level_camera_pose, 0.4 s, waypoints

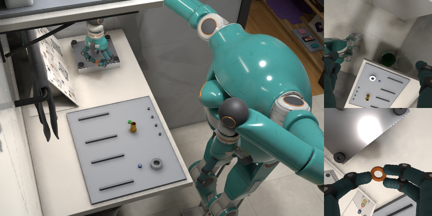R -185 1261 1392, 0 100 0, 96 0 -27, 16, tips 0 -18 129, 12 16 130, -12 15 130. L 222 1030 728, 1 100 0, -76 1 -65, 126, tips 0 75 145, 12 -74 147, -12 -74 147. Base. Camera 1350, 5 74 68, 100 -6 0
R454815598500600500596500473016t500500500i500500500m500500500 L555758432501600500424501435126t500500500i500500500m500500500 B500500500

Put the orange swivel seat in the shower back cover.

R448817625500600501596500473001t500503499i500498500m500499500
